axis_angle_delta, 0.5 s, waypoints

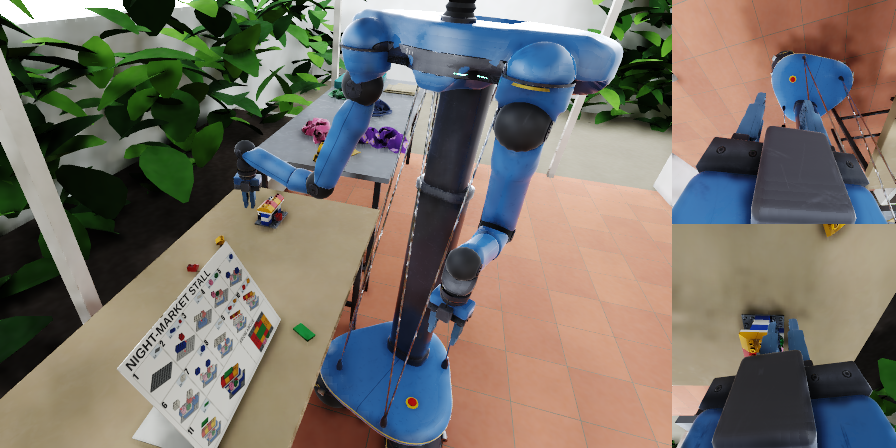R 165 -648 115, 0 0 -100, 59 -80 0, 16. L 261 230 146, 0 0 -100, 0 -100 0, 50. Base. Camera 967 424 898, -65 -52 -55, -65 76 5

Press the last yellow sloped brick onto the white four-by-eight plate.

right position: 13.6 -0.7 -5.1; rotation: 0.01 0.00 1.00 22.8
left position: 0.0 0.0 0.0
base: 0.0 0.0 0.0
